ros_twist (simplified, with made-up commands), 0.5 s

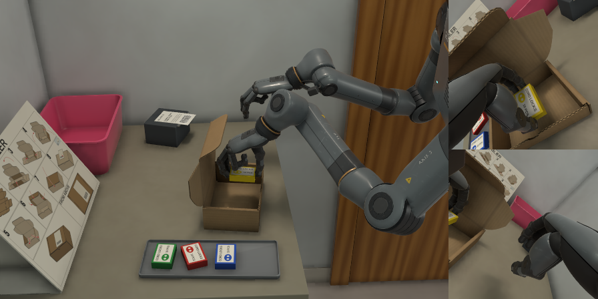R 569 -179 944, 35 3 -94, 93 12 35, 39, tips 16 19 124, 26 75 125, 6 74 125, -13 40 66. L 577 7 875, 1 0 -100, -100 -7 -1, 61, tips 17 -9 124, 27 -86 125, 6 -86 125, -14 -42 57. Base. Camera 393 1103 1577, 18 -85 -50, -98 -19 -3

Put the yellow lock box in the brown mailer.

right_twist: {linear: {x: 0.000, y: 0.000, z: 0.000}, angular: {x: 0.00, y: 0.00, z: 0.00}}
right_gripper: {position: 0.039}
right_thumb: {thumb_x: 0.000, thumb_y: 0.000, thumb_z: 0.000}
right_index: {index_x: 0.000, index_y: 0.000, index_z: 0.000}
right_middle: {middle_x: 0.000, middle_y: 0.000, middle_z: 0.000}
right_ring: {ring_x: 0.000, ring_y: 0.000, ring_z: 0.000}
left_twist: {linear: {x: 0.027, y: -0.025, z: -0.125}, angular: {x: -0.01, y: 0.02, z: 0.07}}
left_gripper: {position: 0.046}
left_thumb: {thumb_x: 0.000, thumb_y: 0.000, thumb_z: 0.000}
left_index: {index_x: 0.000, index_y: 0.000, index_z: 0.000}
left_middle: {middle_x: 0.000, middle_y: 0.000, middle_z: 0.000}
left_ring: {ring_x: 0.000, ring_y: 0.000, ring_z: 0.000}
cmd_vel: {linear: {x: 0.000, y: 0.000}, angular: {z: -0.002}}
